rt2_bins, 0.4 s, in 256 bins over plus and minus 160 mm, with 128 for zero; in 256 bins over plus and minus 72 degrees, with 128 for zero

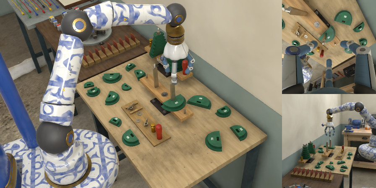R 514 231 219, -1 1 -100, 58 -82 -1, 69, tips 0 -43 147, 37 21 147, -37 21 147. Base. Camera 242 -750 1040, 10 74 -67, 97 -21 -10

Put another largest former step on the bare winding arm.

0 159 138 132 128 127 181 121 128 127 128 130 128 128 126 129 128 128 128 128
